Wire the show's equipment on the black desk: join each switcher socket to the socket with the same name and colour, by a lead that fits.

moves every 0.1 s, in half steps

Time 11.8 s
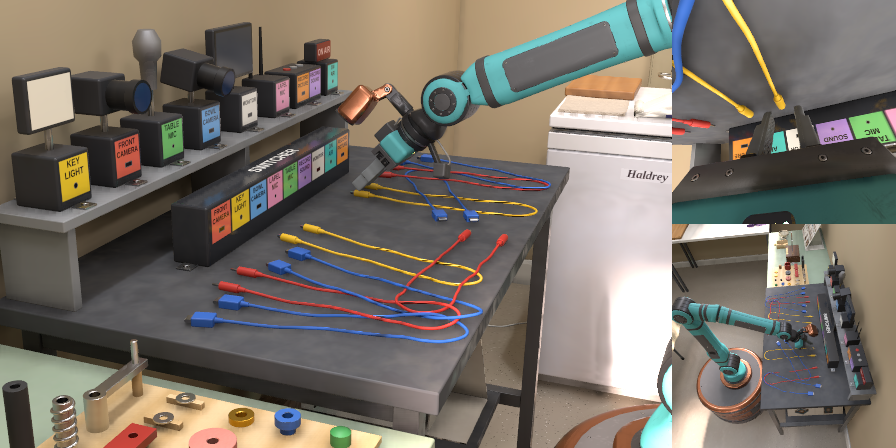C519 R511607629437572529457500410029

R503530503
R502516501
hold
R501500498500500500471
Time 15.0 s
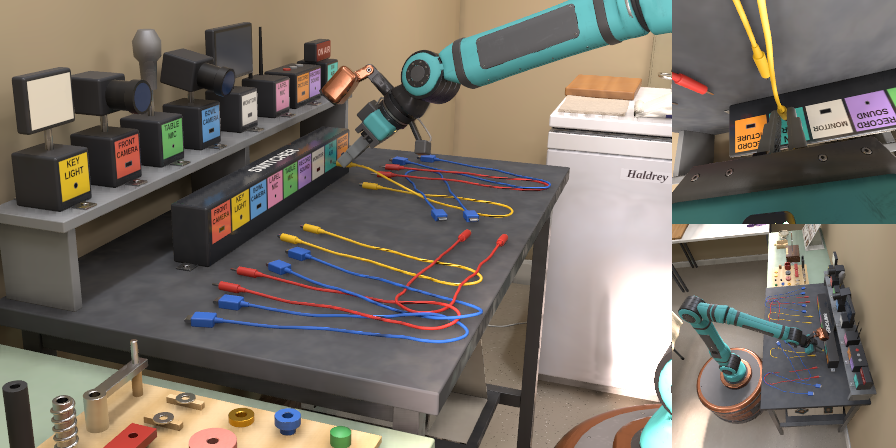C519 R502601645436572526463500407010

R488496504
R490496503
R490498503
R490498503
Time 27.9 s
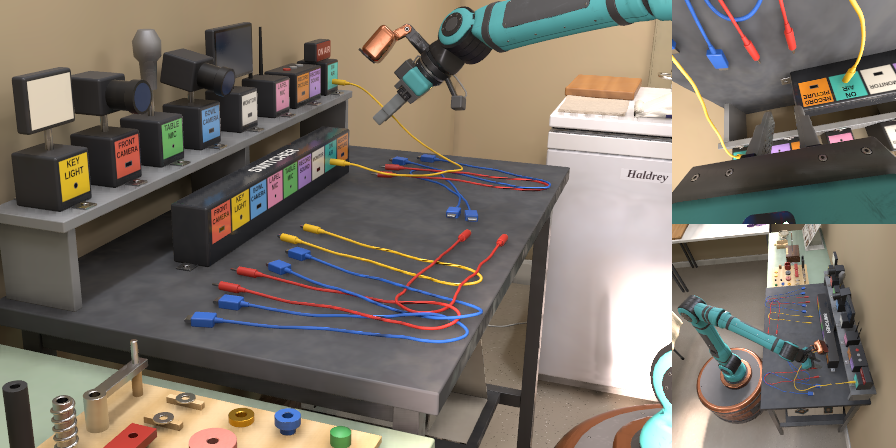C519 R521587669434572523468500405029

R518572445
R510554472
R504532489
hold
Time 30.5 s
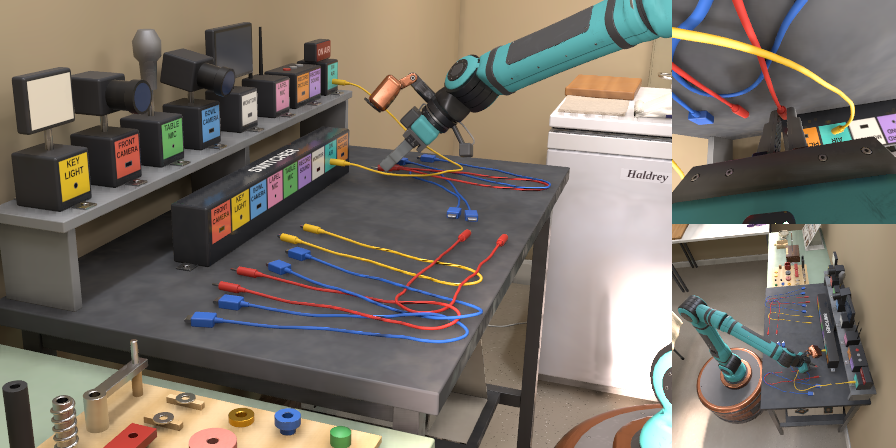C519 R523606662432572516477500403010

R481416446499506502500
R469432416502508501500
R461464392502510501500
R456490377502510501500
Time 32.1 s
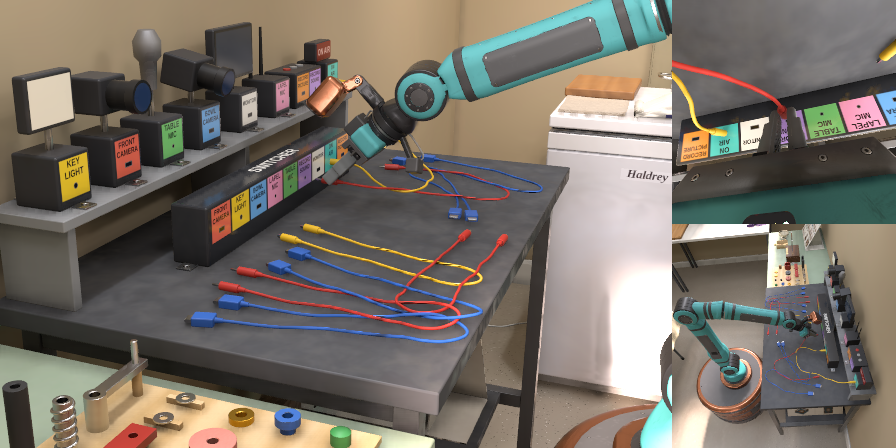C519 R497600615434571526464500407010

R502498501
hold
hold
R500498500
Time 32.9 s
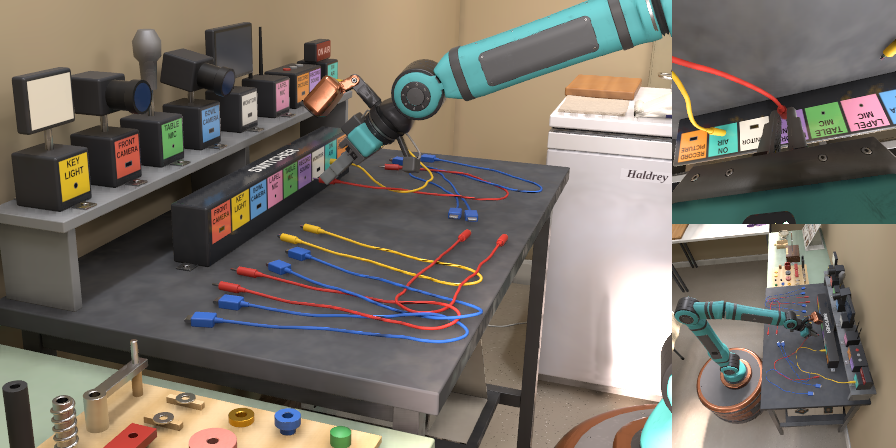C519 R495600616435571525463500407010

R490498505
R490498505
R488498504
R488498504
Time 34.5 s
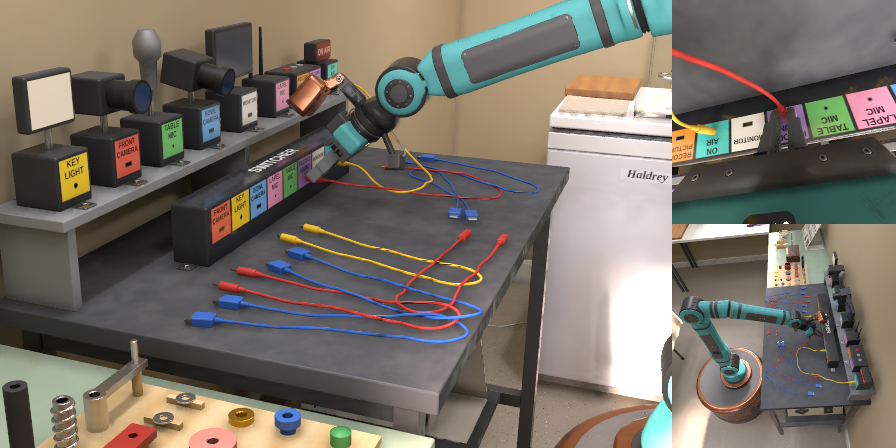C519 R490600618436572525463500407010

hold
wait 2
R492502505
R489502507
R485504507
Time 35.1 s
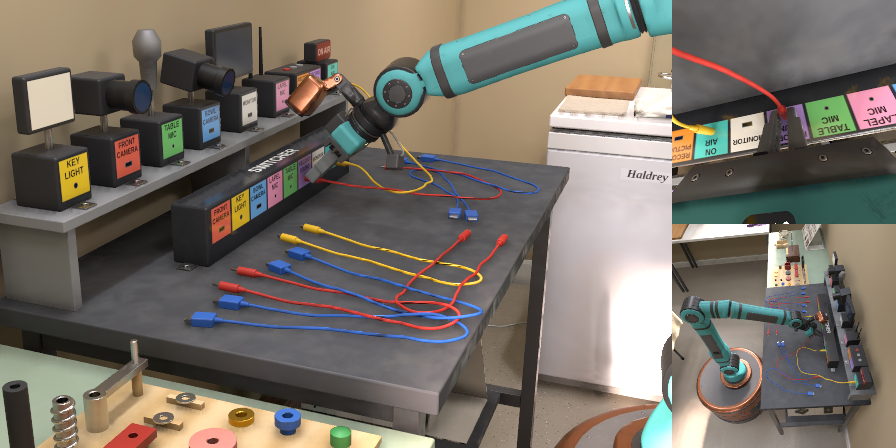C519 R489600618436572525463500407010

R482504508
hold
hold
hold
R495500502
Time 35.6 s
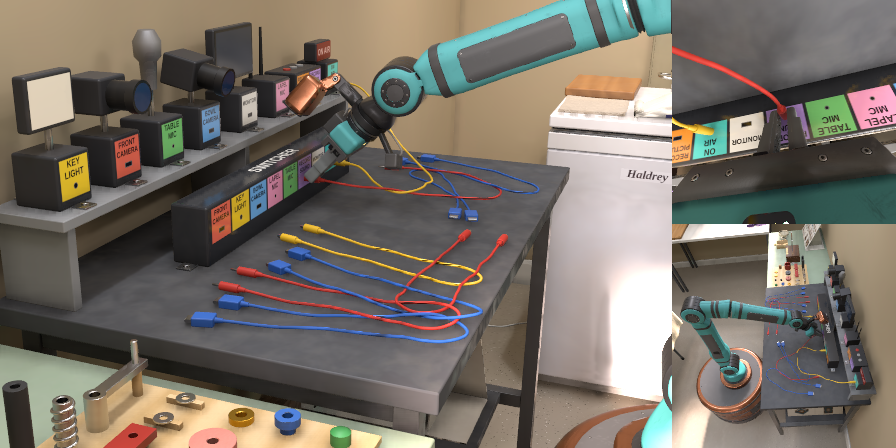C519 R489600618436573525463500407010

R503498499
R504498500
hold
R504498500
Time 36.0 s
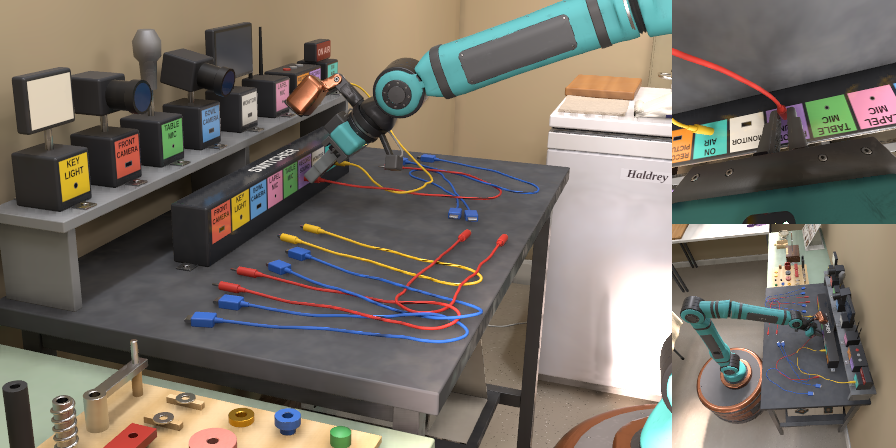C519 R489600618435572526463500407010

hold
hold
R504498500500500500510
hold
hold
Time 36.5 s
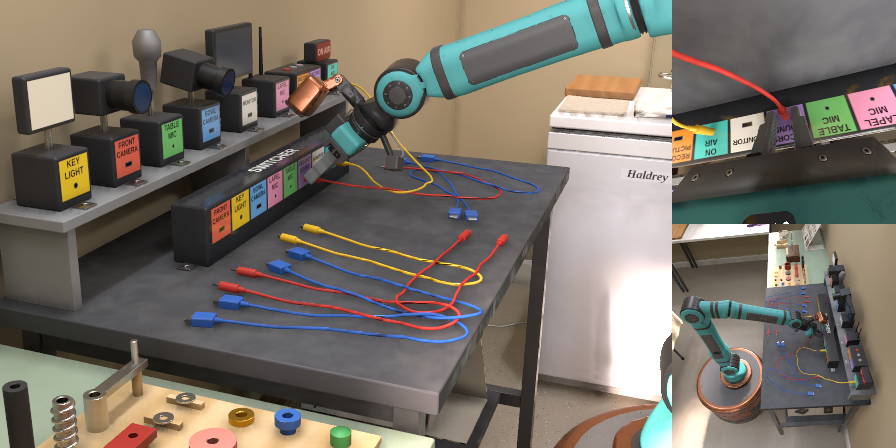C519 R489601618435572526463500407020

hold
R505488498
R513472494
R528450493
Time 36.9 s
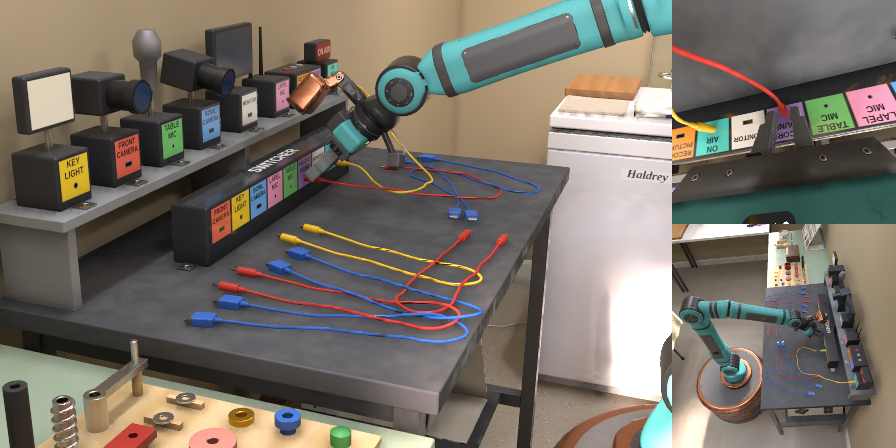C519 R490599618435572526463500407020

R544428497
R558420515500500500508
R570422543500498500500
R573438574
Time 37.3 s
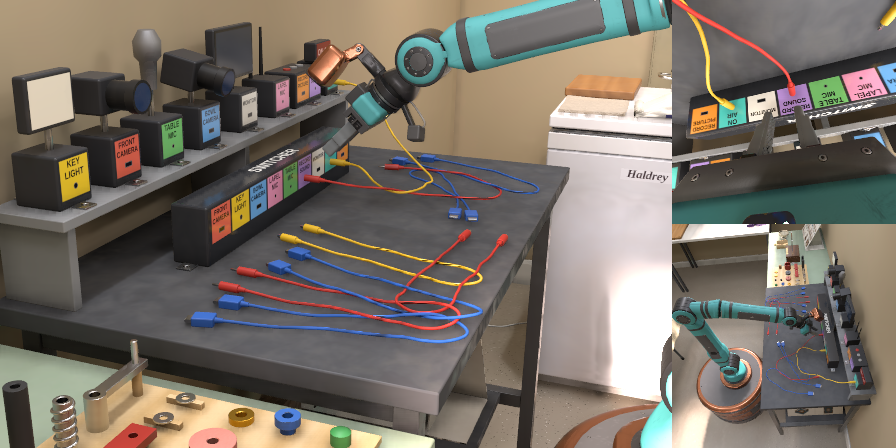C519 R499587621435572525464500407028

R570460598
R566478616
R564488622500498500500
R565490626
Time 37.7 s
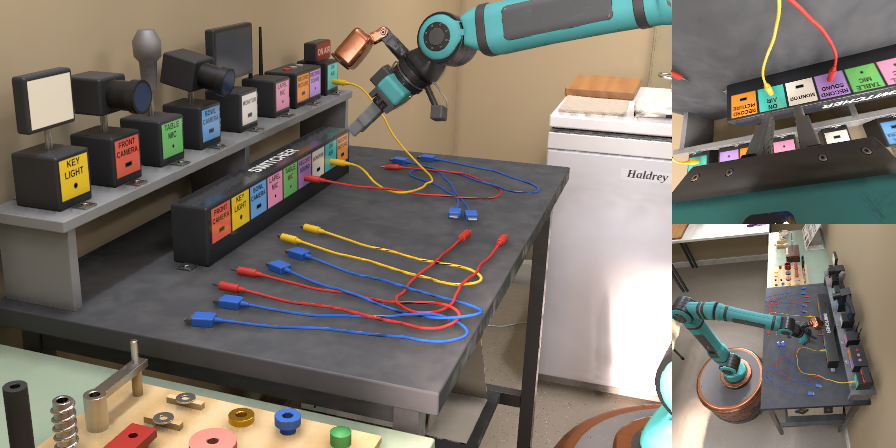C519 R509583639435572524465499406028

R565492626
R565492626
R563494625501500498500
R561502623
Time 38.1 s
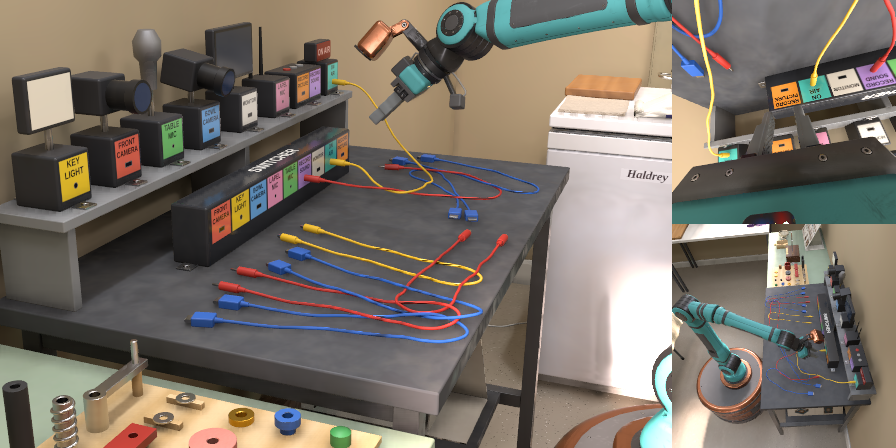C519 R519582659435572523466499406028

R557518617501498498500
R549540599
R537564573
R524576545
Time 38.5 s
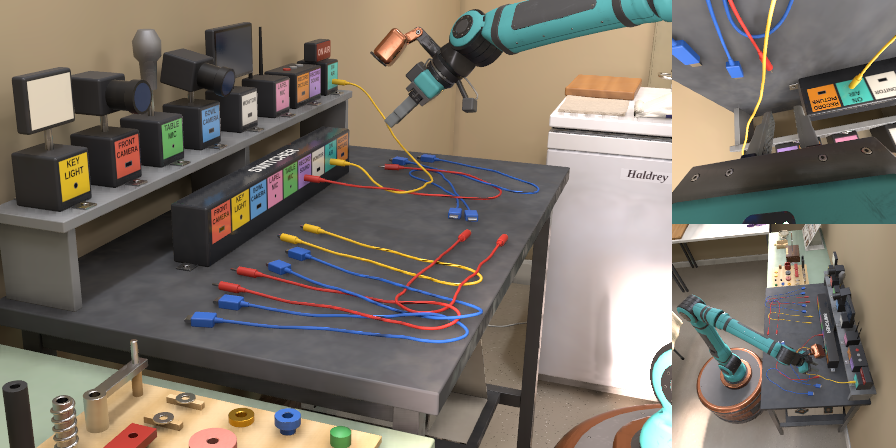C519 R527589674435572523467499406028

R514572520
R506554507
hold
hold
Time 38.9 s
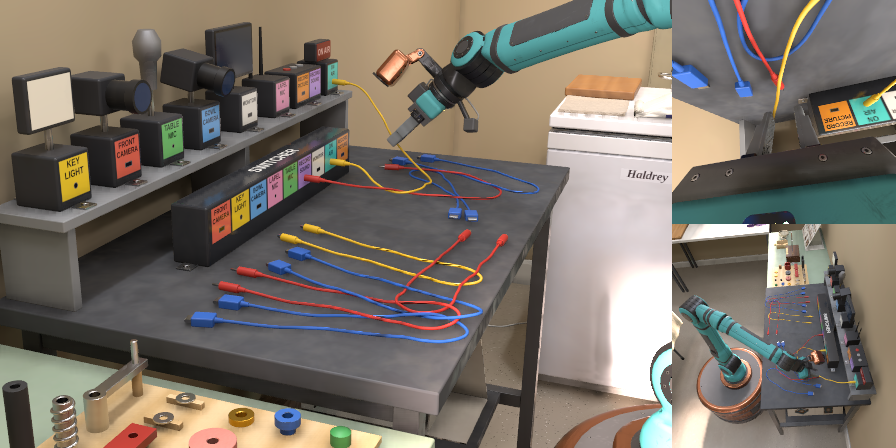C519 R528598676435572523466500406028

hold
hold
R501498498
hold
hold
R501498496
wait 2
R499514497500490500500
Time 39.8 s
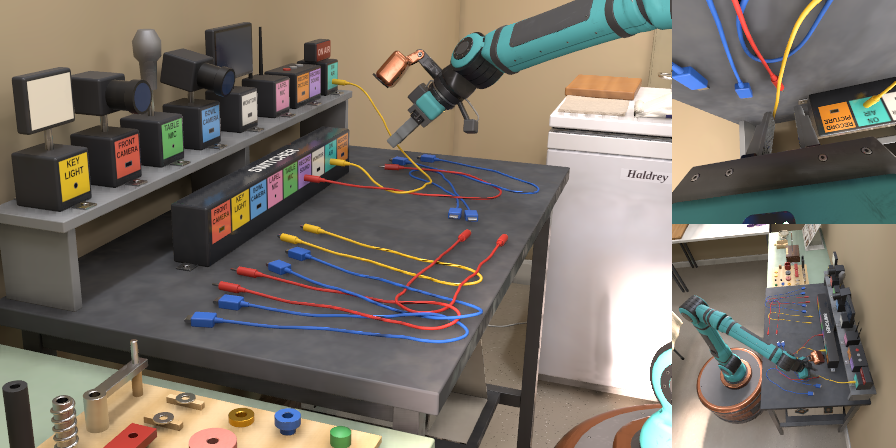C519 R528598676435572523466500406028

R498532499500480500500
R497550501500476500500
R497556501499478502500
R500552500
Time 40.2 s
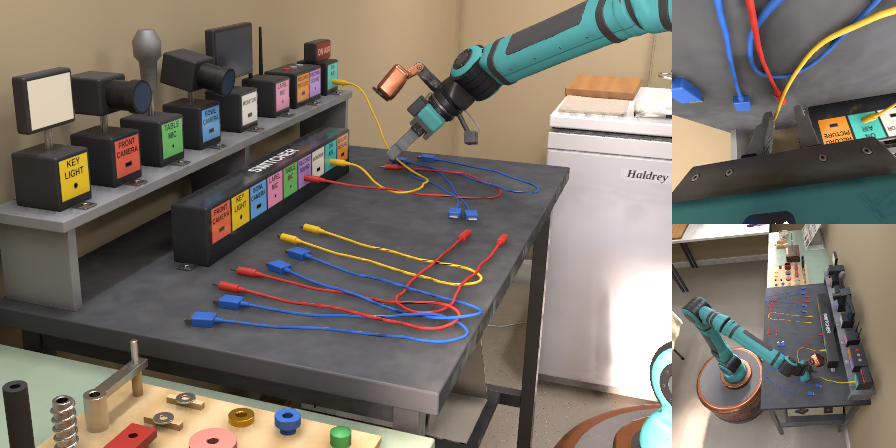C519 R527606676432572515478500403028

R501542498500492500500
R501526498
R501514498
hold
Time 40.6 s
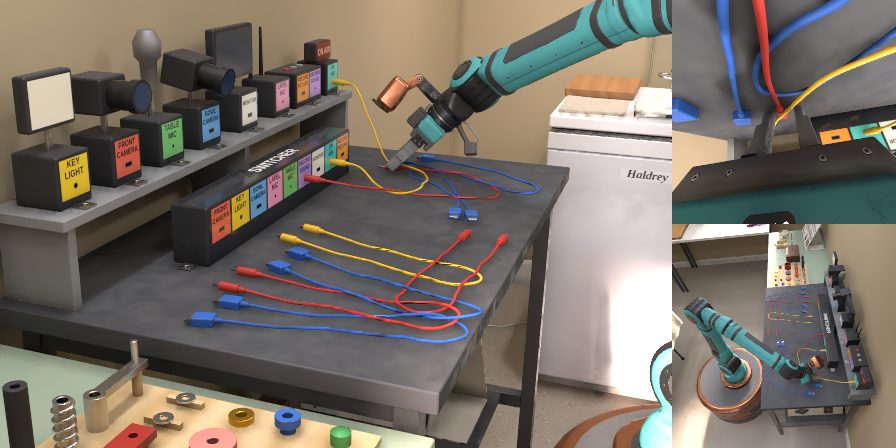C519 R527610676432572514480500402029

R501500496500500500471
hold
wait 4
R501498498500500500500
hold
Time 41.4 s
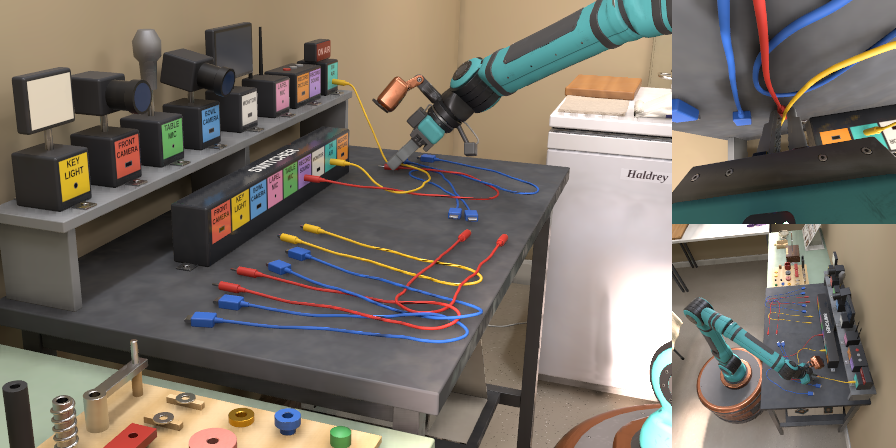C519 R527610676432572514479500402010

hold
hold
R501498496500500500510
hold
hold
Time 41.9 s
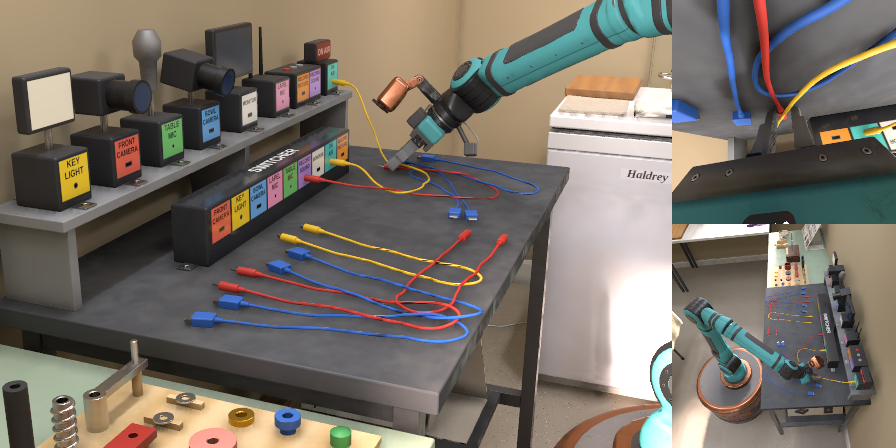C519 R527610676432572514479500402021

hold
R501492498
R503476497
R502458494
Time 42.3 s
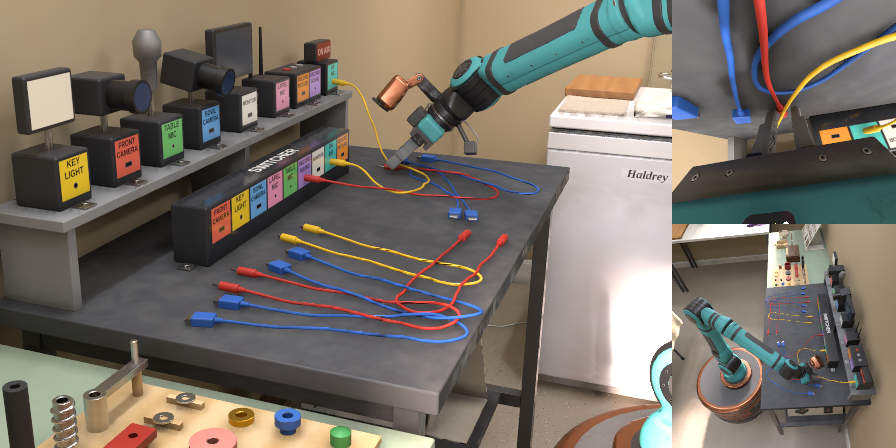C519 R527609676432572514479500402020

R502442490
R498438482
R495450473
R495466466
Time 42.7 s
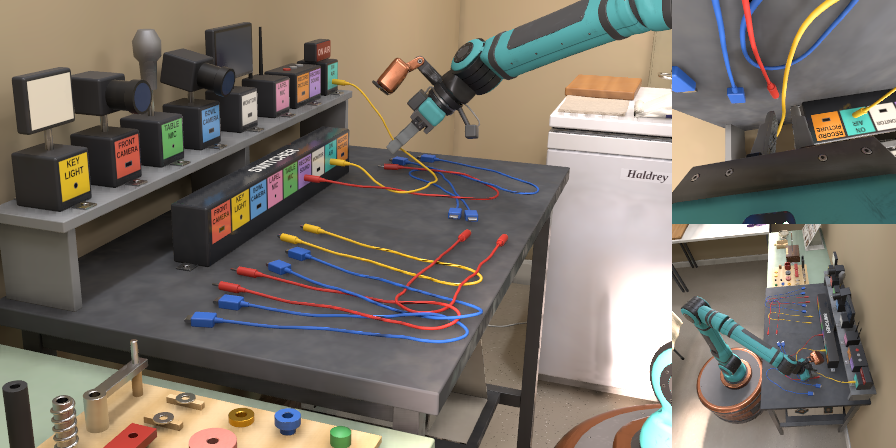C519 R526600674432572514479500402020

R497480473500498500500
hold
hold
hold
R517494494
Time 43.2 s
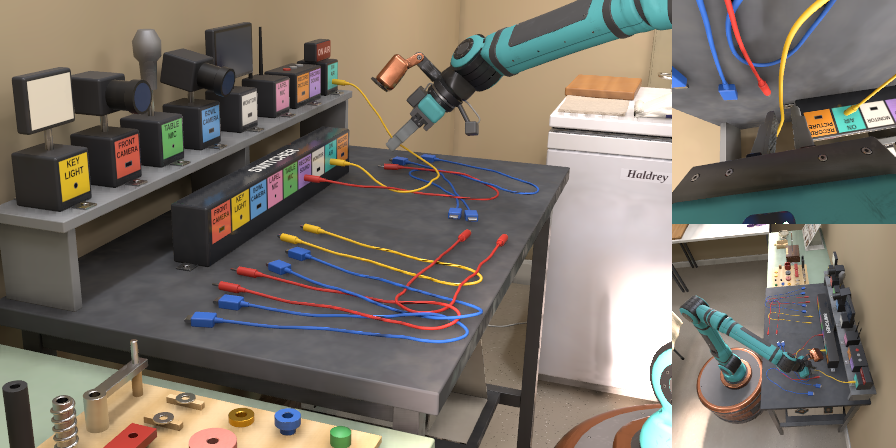C519 R526599671432572514480500402020

R536492490
R550488484
R552488485
R538492488
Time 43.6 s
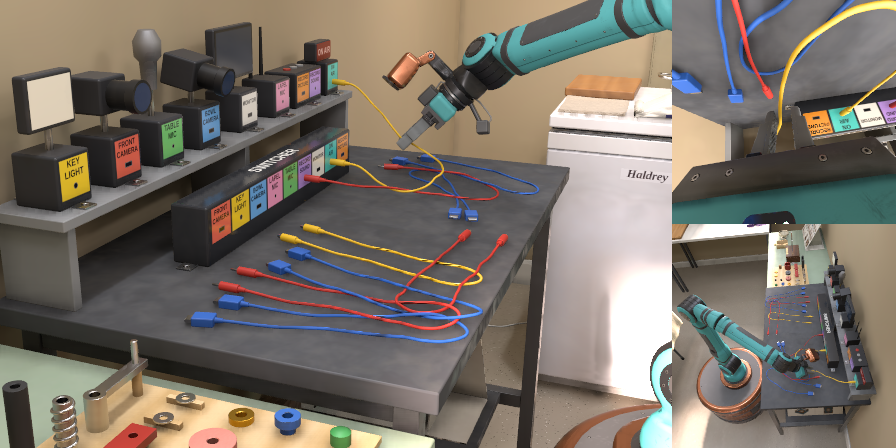C519 R532598670432572514480500402020

hold
hold
hold
hold
R500496500499500491511
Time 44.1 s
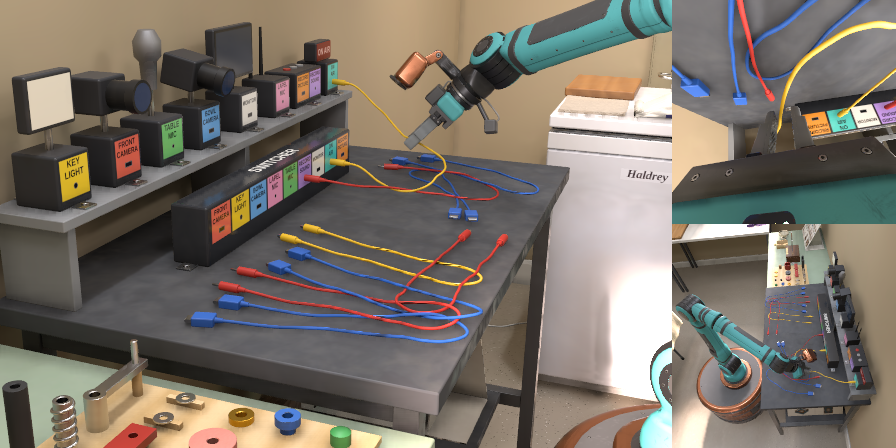C519 R535598669432572514480500402020

R499494502497500480500
R497490503493500468500
R496488505492500459500
R495486507490500452500
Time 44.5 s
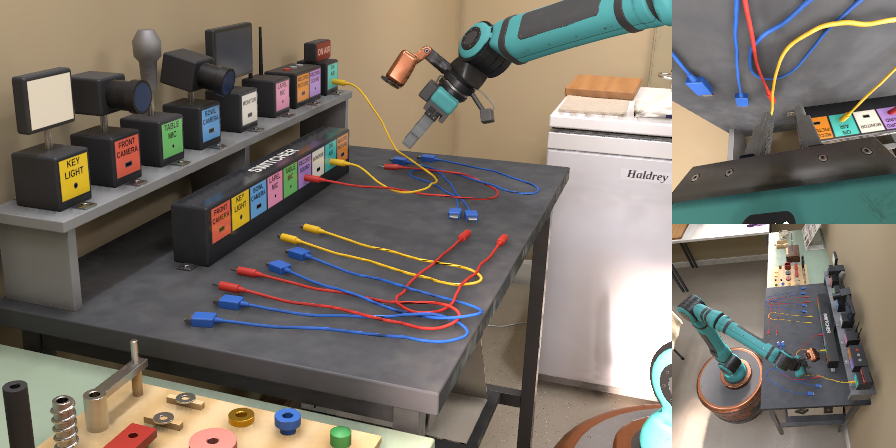C519 R534597670442581511480500402031

R495486509491500448500
R497484509490502447500
R497484508491502448500
R498484506492500457500
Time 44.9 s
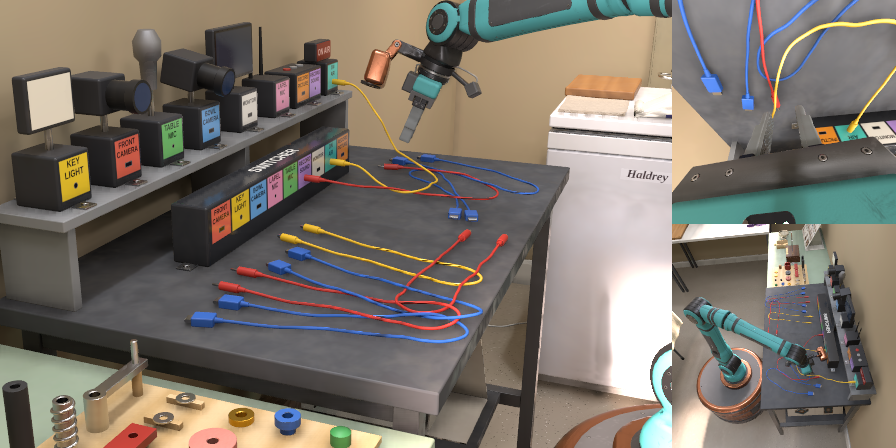C519 R533595671468594506480500402031

R499486504493500466500
R499490502495500479500
R500494500498500489500
hold
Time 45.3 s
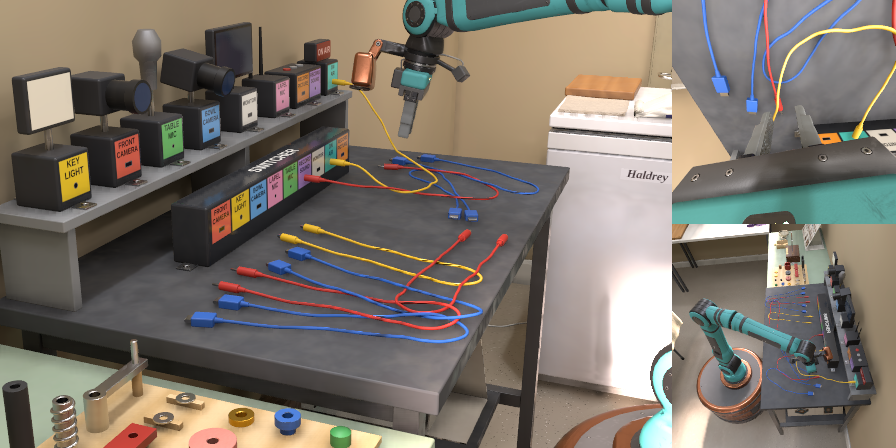C519 R533593672483598503480500402031

hold
hold
R494502493501502509489
R485506488504502518500
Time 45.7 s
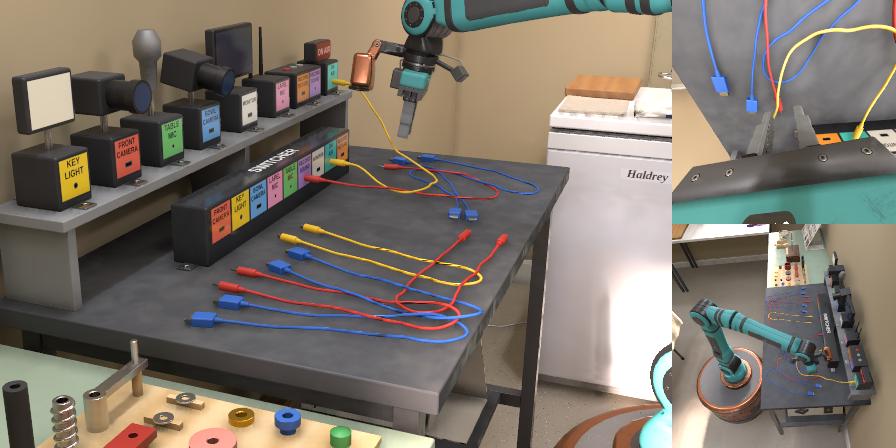C519 R532594672482598504479500402020

R476510483506504530500
R470514478510504538500
R467522479510506542500
R469528480509506544500
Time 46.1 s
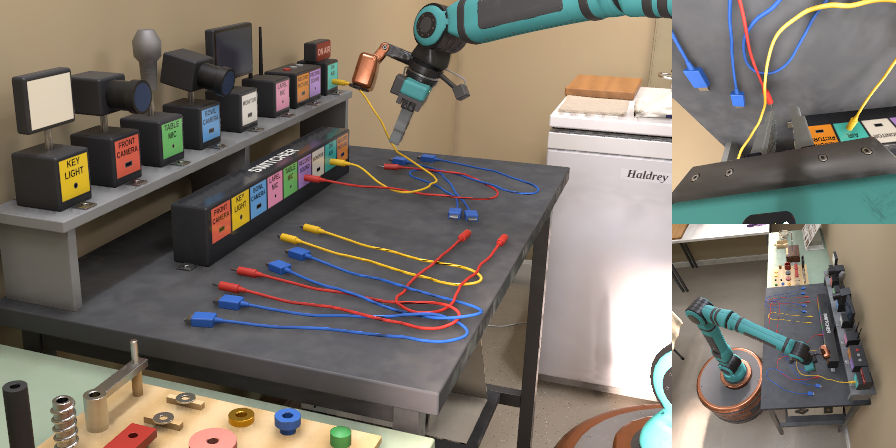C519 R527597669463592509477500403020

R477538487509504539500
R487546495508502535500
R496546511507500528500
R504542525505500521500
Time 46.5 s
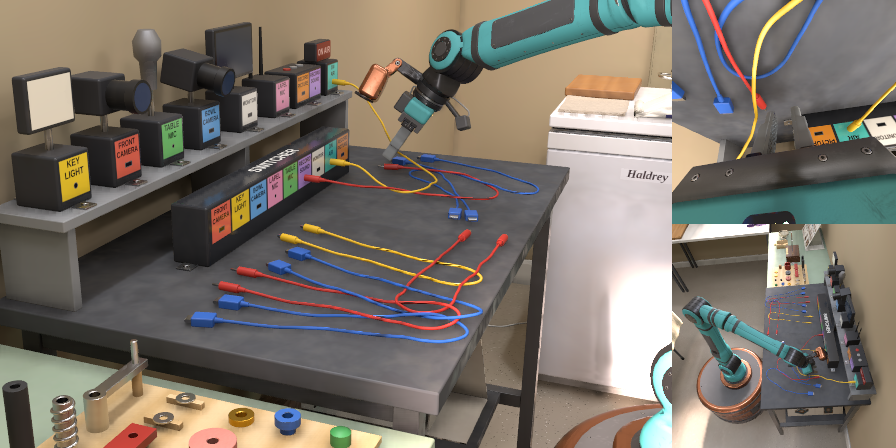C519 R525604669446583513476500403020

R509528539503500514500
R513520547
R510520538
R506524524
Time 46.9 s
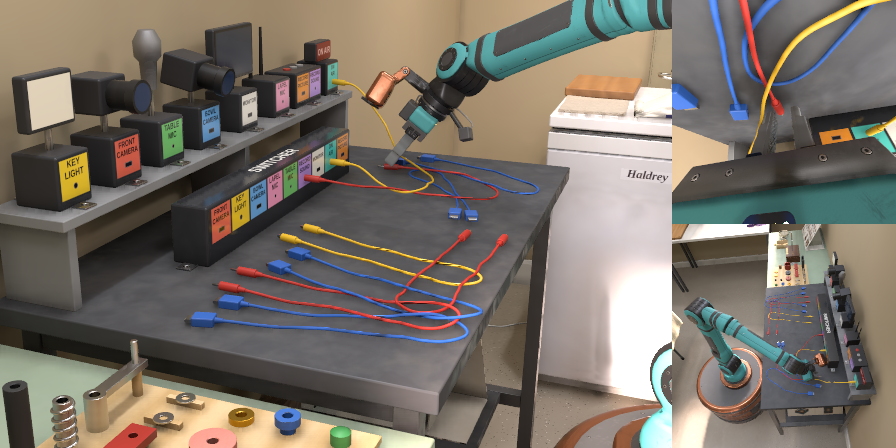C519 R526608676443581514476499403020

R504520508
hold
hold
hold
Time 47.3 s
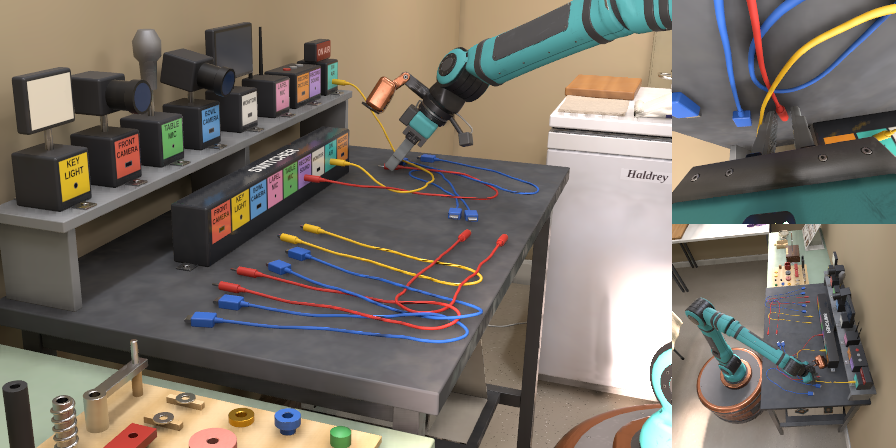C519 R527611677443581514476499403020

R501498498500500500479
hold
hold
hold
